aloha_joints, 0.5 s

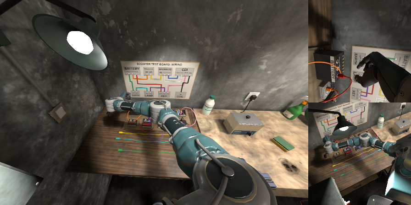R joints 67 24 -80 55 5 -82 39, 724 -317 181, -9 -80 -59, 97 -20 13, 10, tips 12 29 123, 18 65 127, 6 44 74, -10 41 65, -21 39 59. Torso joints 839. Base. Camera 121 -57 718, 58 -47 -66, -63 -77 0
[1.172, 0.424, -1.401, 0.955, 0.084, -1.435, 0.689, 0.11, 0.012, 0.029, 0.123, 0.018, 0.065, 0.127, 0.006, 0.044, 0.074, -0.010, 0.041, 0.065, -0.021, 0.039, 0.059, 0.839, 0.000, 0.000, 0.000]

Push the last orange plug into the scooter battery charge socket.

[1.181, 0.550, -1.276, 1.089, 0.212, -1.434, 0.677, 0.10, 0.013, 0.029, 0.124, 0.016, 0.063, 0.126, 0.006, 0.044, 0.074, -0.010, 0.040, 0.067, -0.021, 0.040, 0.059, 0.839, 0.000, 0.000, 0.000]
